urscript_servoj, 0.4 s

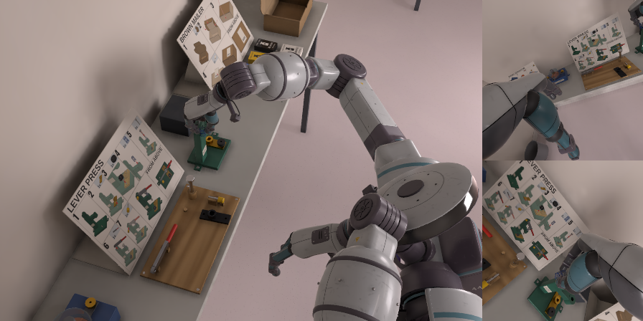R joints 120 75 -59 115 68 -90 32, 694 -451 214, -1 -19 -98, 100 -2 -1, 2, tips 21 43 153, 24 76 155, 9 55 79. L joints 161 45 -63 142 110 -107 99, 391 88 346, 0 0 -100, -100 0 0, 119, tips 21 14 152, 30 -130 154, 6 -130 154. Torso joints 279. Base. Camera 497 734 1460, 4 -65 -76, -100 -6 -1
servoj([2.0905, 1.3083, -1.0268, 2.0017, 1.1936, -1.5749, 0.5583]) # right
rq_move(251) # right
set_thumb([0.021, 0.043, 0.153]) # right
set_index([0.024, 0.076, 0.155]) # right
set_middle([0.009, 0.055, 0.079]) # right
servoj([2.8135, 0.7896, -1.0989, 2.4698, 1.9154, -1.8624, 1.7266]) # left
rq_move(0) # left
set_thumb([0.021, 0.014, 0.152]) # left
set_index([0.030, -0.130, 0.154]) # left
set_middle([0.006, -0.130, 0.154]) # left
set_torso([0.279])
set_base([0.000, 0.000, 0.0000])

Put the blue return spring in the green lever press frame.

servoj([2.0185, 1.4272, -0.9968, 1.8917, 1.2389, -1.4451, 0.3868]) # right
rq_move(255) # right
set_thumb([0.022, 0.052, 0.151]) # right
set_index([0.025, 0.068, 0.152]) # right
servoj([2.8138, 0.7887, -1.0994, 2.4691, 1.9151, -1.8632, 1.7263]) # left
set_base([0.000, 0.000, 0.0001])
